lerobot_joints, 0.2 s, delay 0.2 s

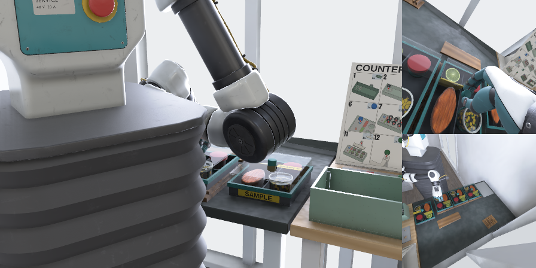R joints -28 20 127 -21 -92 83, 239 -390 84, 1 -2 -100, 28 -96 2, 14, tips 15 34 124, 24 62 125, 6 62 125, -10 43 56, -22 42 51. Torso joints 392. Base. Camera -667 174 439, 81 -52 -28, -54 -84 -2
{"j1.pos": -28.5, "j2.pos": 19.7, "j3.pos": 127.0, "j4.pos": -20.9, "j5.pos": -91.6, "j6.pos": 83.2, "grip.pos": 14, "thumb_x.pos": 15.1, "thumb_y.pos": 33.5, "thumb_z.pos": 124.0, "index_x.pos": 23.7, "index_y.pos": 62.3, "index_z.pos": 125.4, "middle_x.pos": 6.0, "middle_y.pos": 62.1, "middle_z.pos": 125.2, "ring_x.pos": -10.5, "ring_y.pos": 42.6, "ring_z.pos": 56.1, "little_x.pos": -22.1, "little_y.pos": 42.0, "little_z.pos": 51.2, "t1.pos": 391.6, "forward.pos": 0.0, "left.pos": 0.0, "turn_left.pos": 0.0}

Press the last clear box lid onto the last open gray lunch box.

{"j1.pos": -28.5, "j2.pos": 19.9, "j3.pos": 126.8, "j4.pos": -20.7, "j5.pos": -91.5, "j6.pos": 83.4, "grip.pos": 22, "thumb_x.pos": 15.2, "thumb_y.pos": 29.0, "thumb_z.pos": 124.1, "index_x.pos": 24.0, "index_y.pos": 67.1, "index_z.pos": 125.4, "middle_x.pos": 6.0, "middle_y.pos": 66.7, "middle_z.pos": 125.2, "ring_x.pos": -10.7, "ring_y.pos": 42.8, "ring_z.pos": 55.8, "little_x.pos": -21.7, "little_y.pos": 42.1, "little_z.pos": 51.3, "t1.pos": 391.5, "forward.pos": -0.1, "left.pos": 0.0, "turn_left.pos": 0.0}
